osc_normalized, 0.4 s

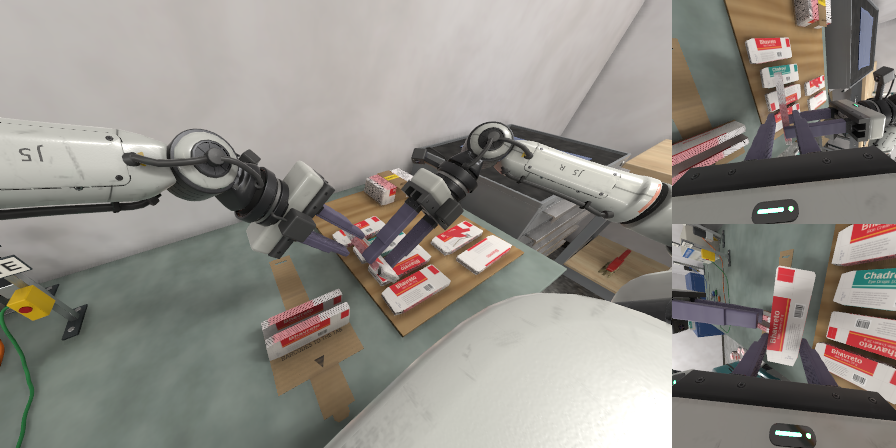R 317 -284 995, 12 70 -71, -12 -70 -71, 57. L 362 -244 1030, -12 -70 -71, -12 -70 71, 32. Base. Camera 139 -51 1315, 62 -46 -64, -59 -81 0

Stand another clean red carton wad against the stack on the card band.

[0.000, 0.000, 0.000, 0.000, 0.000, 0.000, 0.15, -0.016, -0.120, -0.104, -0.001, -0.022, -0.020, 0.50, 0.000, 0.000, 0.000]
